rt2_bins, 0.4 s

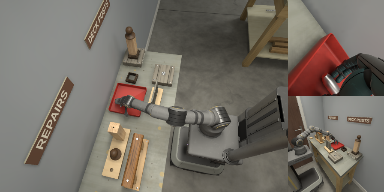R 652 -66 800, -5 -23 -97, 98 -19 -1, 35, tips 13 15 104, 18 63 105, 3 62 105. Base. Camera 320 360 1879, 16 -42 -89, -98 -20 -8

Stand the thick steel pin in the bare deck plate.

0 129 132 127 85 136 122 146 128 128 128 128 128 128 128 128 128 128 128 128
